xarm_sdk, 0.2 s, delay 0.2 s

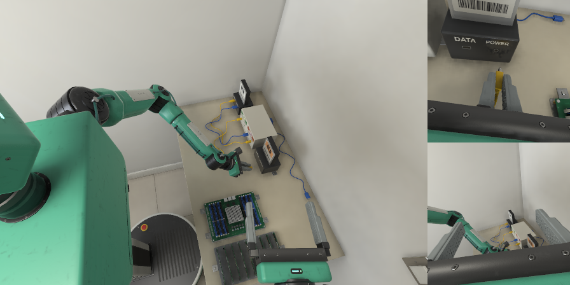R 472 -110 595, 25 96 -7, 97 -25 1, 110. L 604 206 50, 80 -11 -60, -13 -99 1, 11. Base. Camera 317 -176 1019, 14 50 -85, 96 -26 0
right.set_servo_cartesian([471.8, -110.3, 594.8, 176.0, -85.9, 79.3])
right.set_gripper_position(850)
left.set_servo_cartesian([604.3, 205.8, 49.7, 179.4, -53.4, -6.9])
left.set_gripper_position(83)
base.move(0.0, 0.0, 0.0)

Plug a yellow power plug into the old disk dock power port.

right.set_servo_cartesian([471.8, -110.6, 594.8, 175.2, -85.9, 80.1])
left.set_servo_cartesian([627.3, 206.9, 46.0, 179.0, -52.6, -0.1])
left.set_gripper_position(0)
